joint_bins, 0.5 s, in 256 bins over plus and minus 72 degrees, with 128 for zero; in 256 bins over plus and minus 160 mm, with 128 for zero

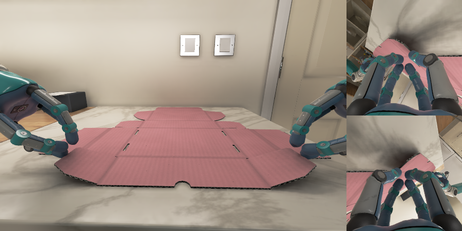R joints 51 71 -46 119 -65 57 134, 388 -164 47, -5 73 -68, -4 68 73, 12, tips 0 -15 125, 11 0 123, 0 10 123, -11 0 123. L joints 65 89 -71 129 -56 38 129, 361 198 47, 6 -73 -68, -6 68 -73, 16, tips 0 19 126, 11 0 123, 0 -11 123, -11 0 123. Torso joints 374. Base. Head 6 15. Camera 170 10 143, 96 10 -26, 10 -99 0

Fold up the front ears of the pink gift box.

128 128 128 128 128 128 128 4 128 129 127 128 128 128 128 128 128 128 128 128 128 128 128 128 128 128 128 1 128 125 126 128 128 128 128 128 128 128 128 128 128 128 128 128 128 128
